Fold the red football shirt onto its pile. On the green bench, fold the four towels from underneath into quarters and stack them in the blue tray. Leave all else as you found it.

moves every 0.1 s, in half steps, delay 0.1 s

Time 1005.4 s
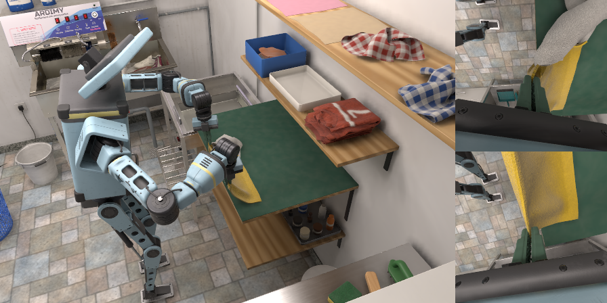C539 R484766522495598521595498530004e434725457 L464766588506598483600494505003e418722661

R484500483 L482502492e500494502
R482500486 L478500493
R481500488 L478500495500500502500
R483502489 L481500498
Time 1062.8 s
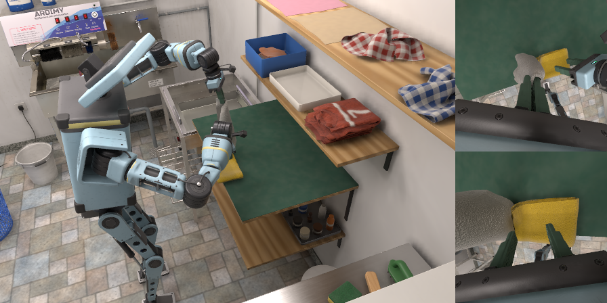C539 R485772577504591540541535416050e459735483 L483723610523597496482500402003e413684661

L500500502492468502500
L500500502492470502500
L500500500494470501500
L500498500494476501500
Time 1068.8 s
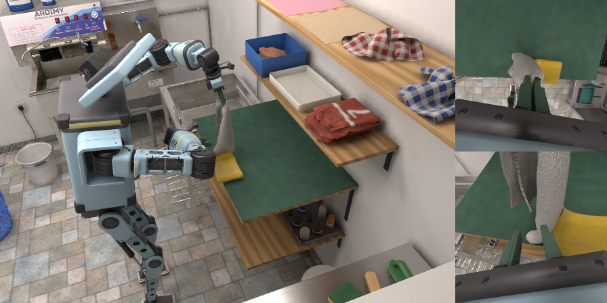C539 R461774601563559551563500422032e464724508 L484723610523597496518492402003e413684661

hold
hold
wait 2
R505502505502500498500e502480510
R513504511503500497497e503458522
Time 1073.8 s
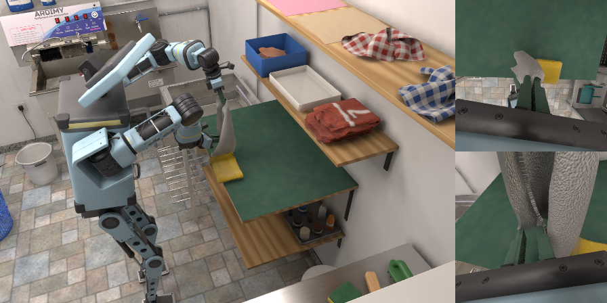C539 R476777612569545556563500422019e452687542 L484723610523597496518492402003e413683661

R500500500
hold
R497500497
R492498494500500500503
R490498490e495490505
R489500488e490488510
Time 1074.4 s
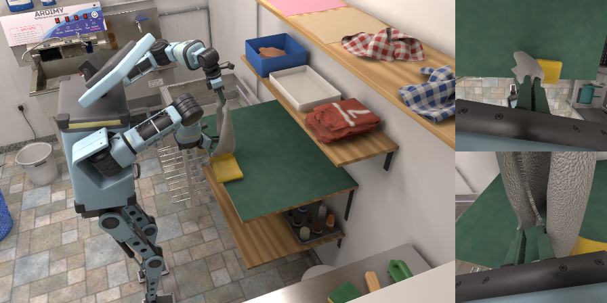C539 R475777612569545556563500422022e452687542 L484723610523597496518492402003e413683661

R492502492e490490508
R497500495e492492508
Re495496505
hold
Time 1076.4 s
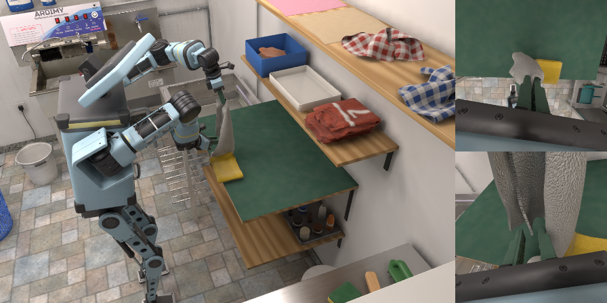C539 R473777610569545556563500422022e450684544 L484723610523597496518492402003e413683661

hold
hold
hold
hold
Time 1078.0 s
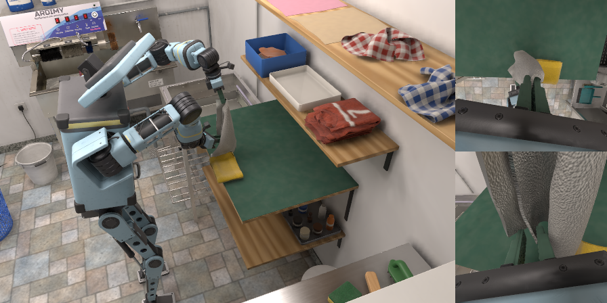C539 R478778614569546556563500422019e450687544 L483723610523597496518492402003e413683661

hold
hold
hold
R500500500500500500503
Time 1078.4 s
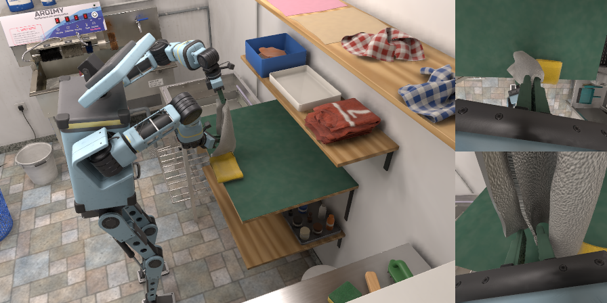C539 R478778614569546556563500422019e450687544 L484723610523597496518492402003e413683661

R500500500500500500503
hold
R500500500500500500497
hold
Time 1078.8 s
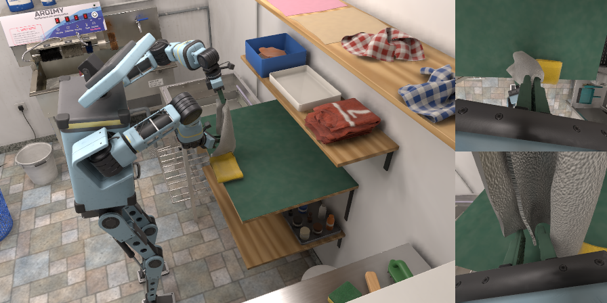C539 R478778614569546556563500422022e450687544 L484723610523597496518492402003e413683661

hold
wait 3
R502500500500500500495
R502500500500500500490e497498505
R502502502e495498507
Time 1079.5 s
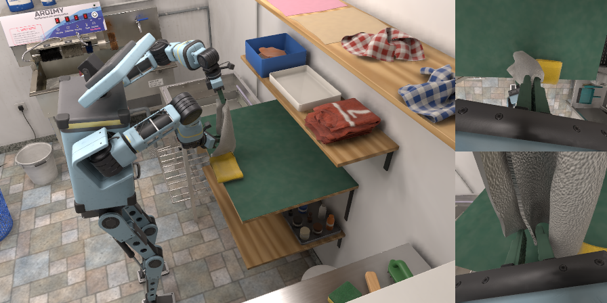C539 R479778614569546556563500422011e450687544 L484723610523597496518492402003e413683661

R502502502e497500505
Re498500502
hold
hold
hold
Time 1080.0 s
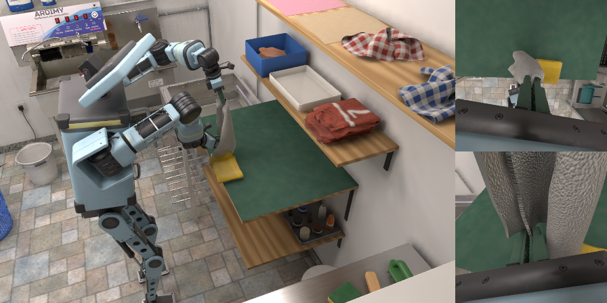C539 R479779614569546556563500422008e450687545 L484723610523597496518492402003e413684661

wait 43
R500500500500500500495
hold
hold
hold
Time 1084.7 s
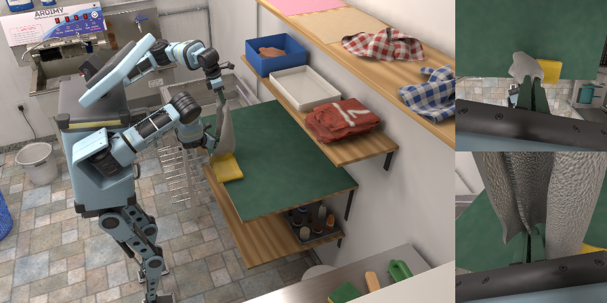C539 R479779614569546556563500422003e450687545 L484723610523597496518492402003e413684661

hold
hold
hold
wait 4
R488494492498500502500e509496486 L499502504500504502500
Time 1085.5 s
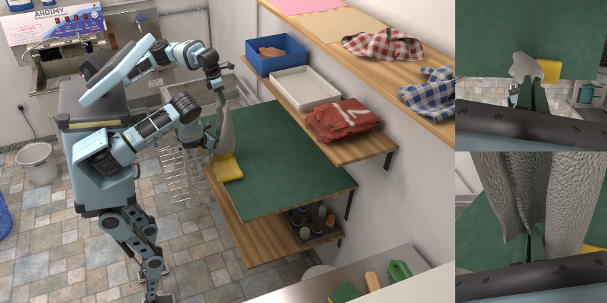C539 R479779614569546556563500422003e450687545 L484723610523597496518492402003e413684661

R477490487497498505500e516494472 L497506507502508502500
R474486483495498505500e519494465 L498506509504510499500
R474486483495498505500e518494463 L498506509504510499500
R474490483495498507500e518498463 L496508509504510501500
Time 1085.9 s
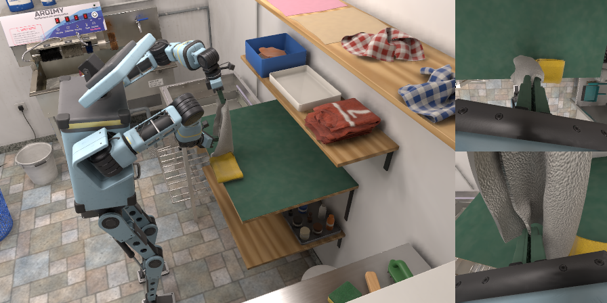C539 R474776611567549555564500423003e452686540 L483724612523597497512494401003e413684662

R474488483495496507500e517498465 L496508509504510501500
R474486483495496507500e517500465 L498506509504510499500
R474486483493496506500e516502464 L496508511504512499500
R481482478489492507500e516490453 L495508515506520501500
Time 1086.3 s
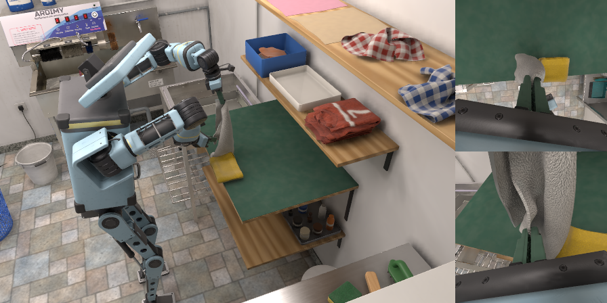C539 R469774607563555555565500424003e456685533 L482726613522597498505497400003e412685664

R487476470486488509500e514476444 L494512520508526500500
R491476467484484510500e511472438 L495518522508528500500
R491474467484482510500e505470439 L495512522508528500500
R489474468484482510500e501468440 L492510520508528500500
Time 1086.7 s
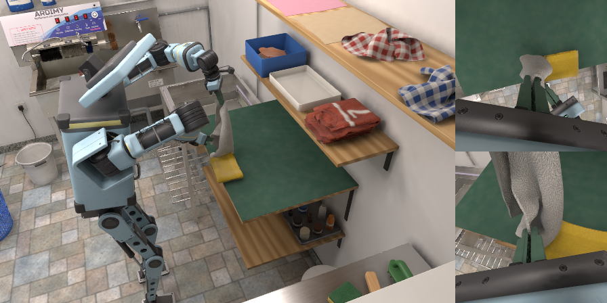C539 R466768601554564554573497431003e459682521 L481728618522598499486502401003e411687667

R488476466484484510500e500472445 L491516523509528502500
R491474467484484510500e496468448 L493514522508528500500
R493474467484484510500e491466453 L495514522508528500500
R505472468480482504500e485462460 L495514524511530502500
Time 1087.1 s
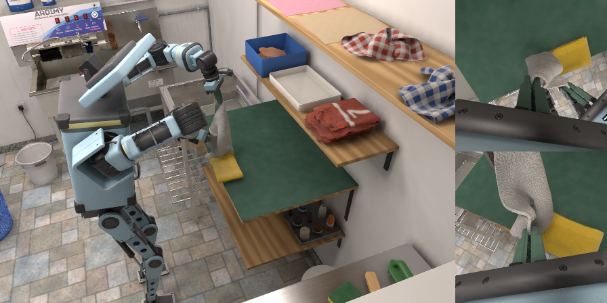C539 R463763594542574552581495441003e459675509 L480732622522598500466508406003e409688670

R520472469477480499500e480458468 L495512524511530502500
R528474471475478497500e478458476 L497512521511530502500
R528476471475478497500e481466480 L499514523511532502500
R528474471475478497500e485472477 L499512525511532502500
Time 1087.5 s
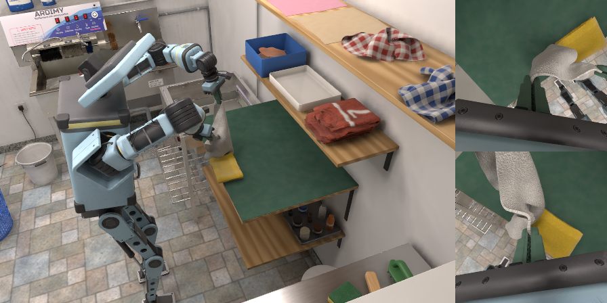C539 R467757587535583544589486456003e455667502 L479734627521598503445514417003e407689672

R530472471477480497500e490486476 L497512523509530502500
R528474469477480497500e500502471 L497514521509530504500
R528474471475478497500e504508472 L497512523511530502500
R532482478475476499500 L500512520509528502500
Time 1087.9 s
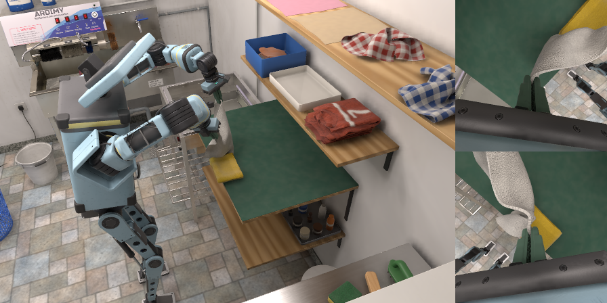C539 R473752581530589534594479473003e453663496 L478737632520598505428518433003e406690675

R539482491477472499500 L504506518506524501500
R540484495477472499500 L504504518504520501500
R538486496480474500500 L504506516504518501500
R524490497488482501500 L504504509502512502500
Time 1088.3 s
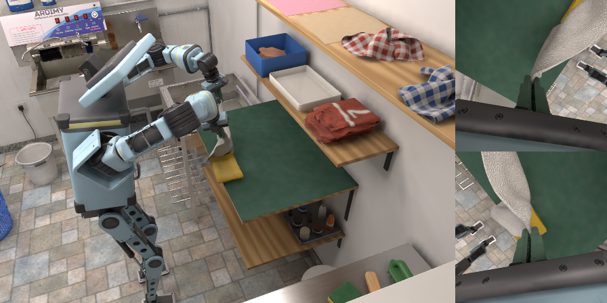C539 R481748578524594523597476495003e454666495 L479739636520598506417520447003e405692676

hold
hold
R500500500500500498500
hold
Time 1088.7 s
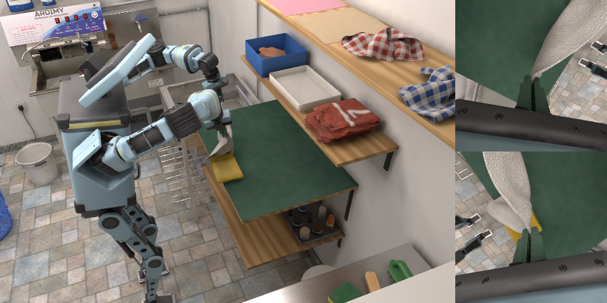C539 R483747578523595521597477501003e455667496 L479739637520598506415520451003e405692676

hold
hold
hold
hold
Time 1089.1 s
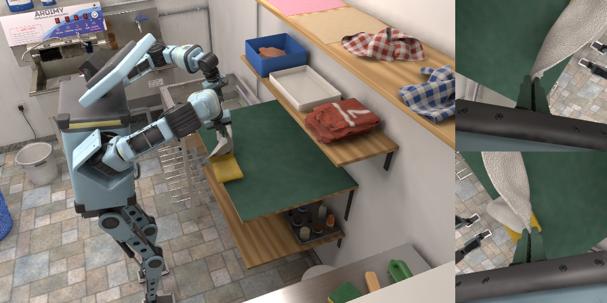C539 R483747578523595521597476501003e455667496 L479739637520598506415520450003e405692676

hold
hold
hold
hold
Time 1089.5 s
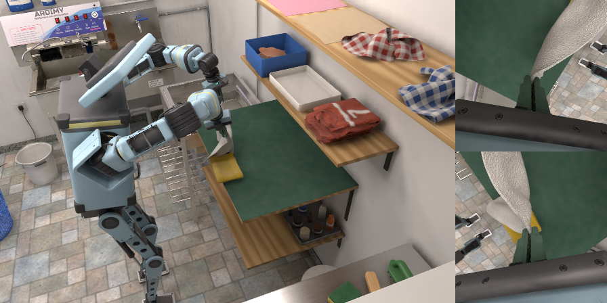C539 R483747578523595521597476501003e455667496 L479739637520598506416520450003e405692676

hold
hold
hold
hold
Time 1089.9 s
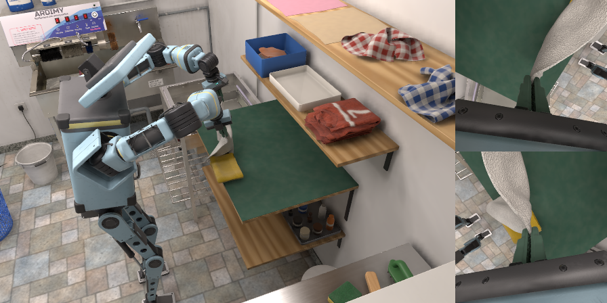C539 R483747578523595521597476501003e455667496 L479739637520598506416520450003e405692676

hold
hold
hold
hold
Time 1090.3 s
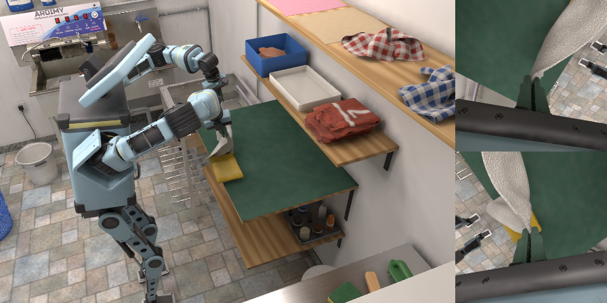C539 R483747578523595521597476501003e455667496 L479739637520598506416520450003e405692676

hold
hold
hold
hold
R516494498490488500500 L502502508502510500500
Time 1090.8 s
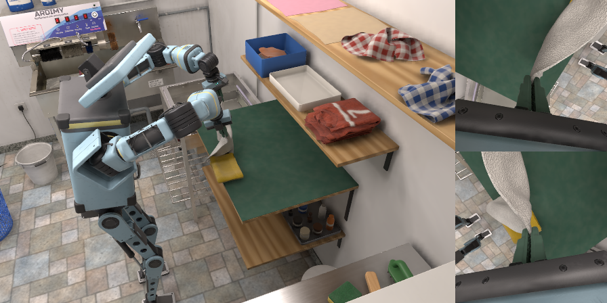C539 R483747578523595521597476501003e455667496 L479739637520598506416520450003e405692676

R534486496482476500500 L503504514504518501500
R542484495478472501500 L504506518504520501500
R542484495478474501500 L506506517504520501500
R536488498482484500500 L507504513502516502500
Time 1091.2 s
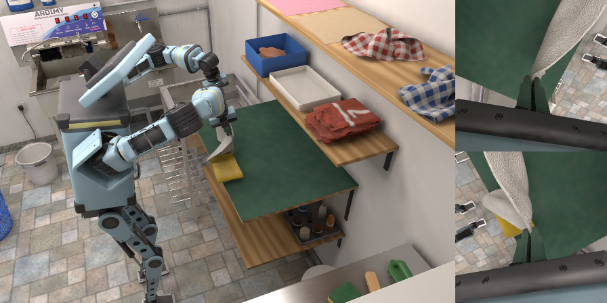C539 R489745577520597514596478517003e456669499 L480740640520598506411521460003e404693677

R531488503487494497500 L506502507502510500500
R530490504488498494500 L505500505502506500500
R530490504487500495500 L508500506502506500500
R532492505487500497500 L510500506502508502500
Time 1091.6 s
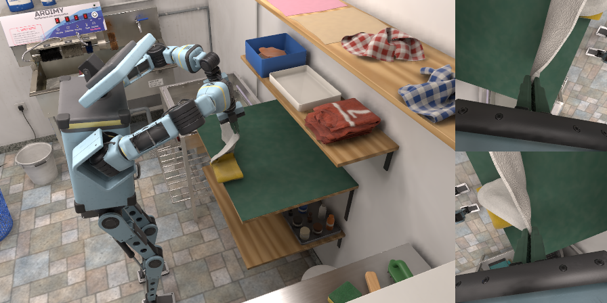C539 R497742577521598504594479527003e457670506 L481740642520598506408521467003e404694677

R530492506489500496500 L508500506
R519494502 L505500503500504500500
hold
R498500500500498498500 L498500500
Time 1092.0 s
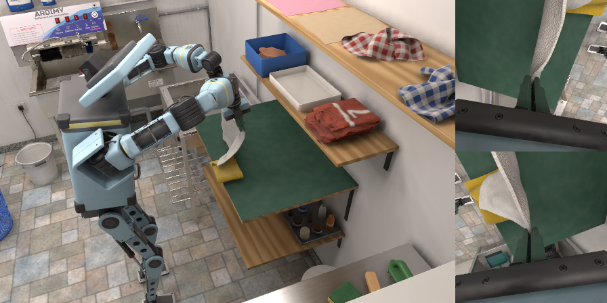C539 R502741578522597496594479528003e457671512 L483741643520598506406521471003e405694677

R498500500
hold
hold
hold
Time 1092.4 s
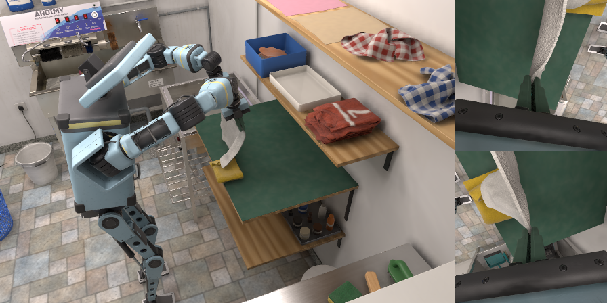C539 R502741578523597496593479529003e457671512 L483741643520598506406521472003e405694677

R502500500
hold
hold
R500500500
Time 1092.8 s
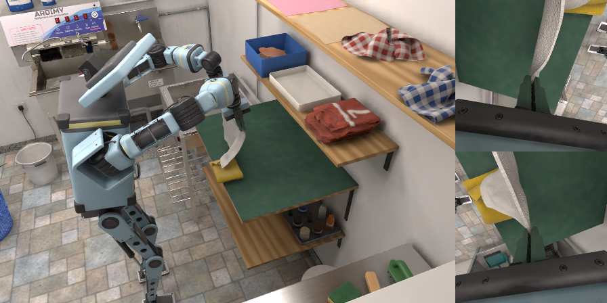C539 R503741578523597496593479529003e457671512 L483741643520598506406521472003e405694677

hold
hold
hold
hold
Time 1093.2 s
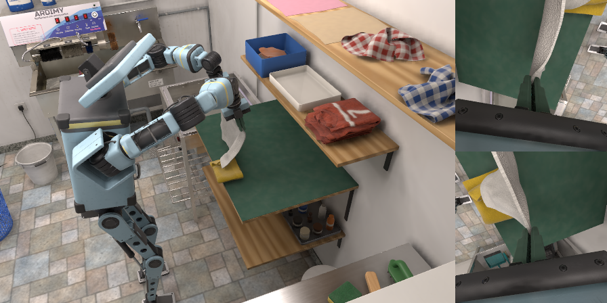C539 R503741578523597496593479529003e457671512 L483741643520598506406521472003e405694677

hold
hold
hold
hold
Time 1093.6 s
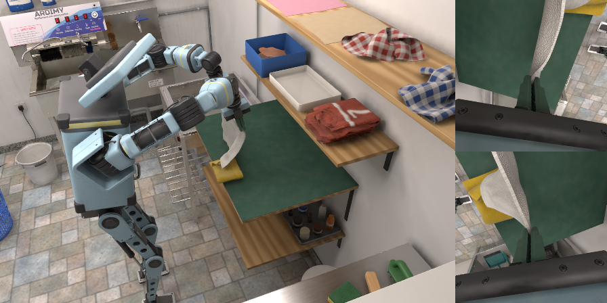C539 R503741578523597496593479529003e457671512 L483741643520598506406521472003e405694677

hold
hold
hold
hold
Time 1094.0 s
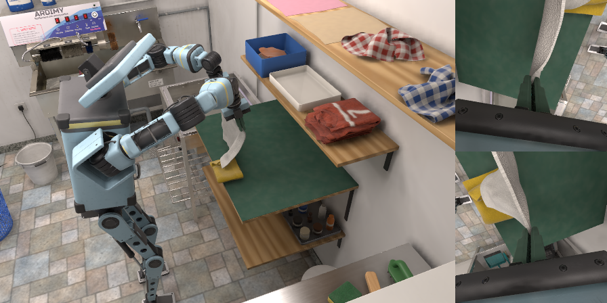C539 R503741578523597496593479529003e457671512 L483741643520598506406521472003e405694677

hold
hold
hold
hold
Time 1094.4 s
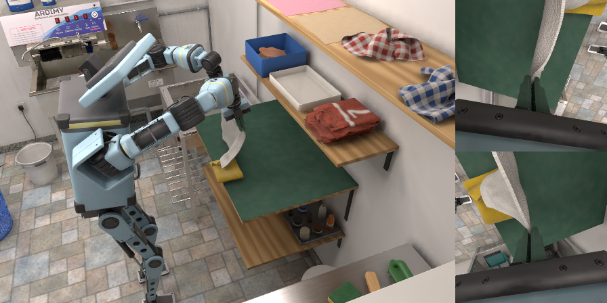C539 R503741578523597496593479529003e457671512 L483741643520598506406521472003e405694677

R499498504
R496496509
R493494516
R492492520e493494522
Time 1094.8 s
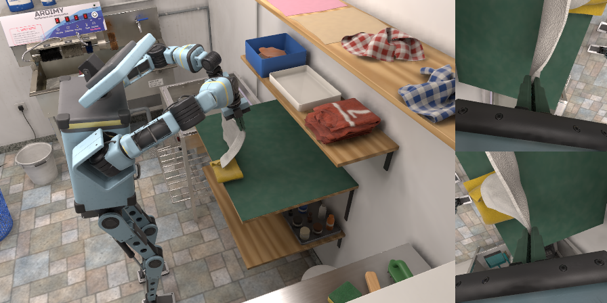C539 R502740579523597496593479529003e457671513 L483741643520598506406521472003e405694677

R491490523
R491490525
R491494523
R493490522
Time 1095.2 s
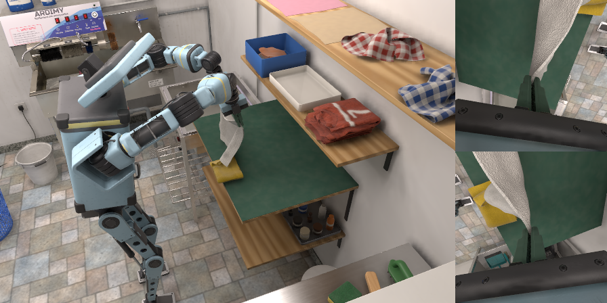C539 R500738583523597496593479529003e455670517 L482741643520598506406521472003e405694677

R497486521
R497486521
R500484518
R502482518502500498500
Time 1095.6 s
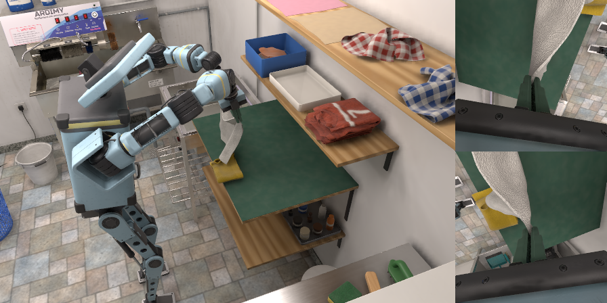C539 R499736588523597496593479529003e454670521 L483741643520598506406521472003e405694677

R502482518501500496500
R504480518501500496500
R503484514
R502490510
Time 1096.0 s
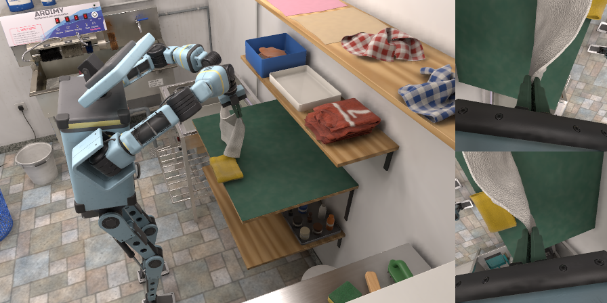C539 R500732592525597497593477528003e453670525 L483741643520598506406521472003e405694677

R501496504
hold
hold
hold
